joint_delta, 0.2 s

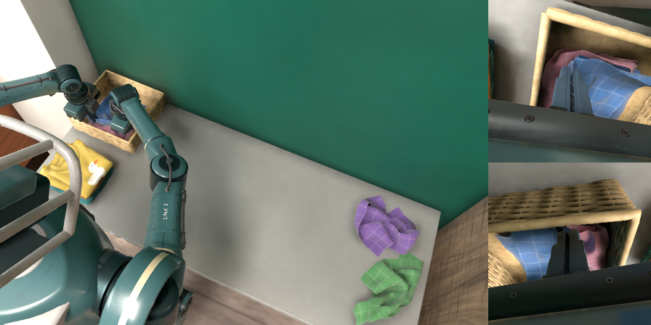R joints 74 -20 -87 36 -101 69 142, 519 182 823, 7 24 -97, -100 -5 -8, 3. L joints 72 53 -84 92 76 -79 -50, 503 296 832, 8 1 -100, 100 1 8, 2. Torso joints 371. Base. Camera -14 -397 1911, 46 15 -88, 39 -92 5

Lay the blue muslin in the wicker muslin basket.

R499495503487504502491515 L501497500495504496497510 B500500500
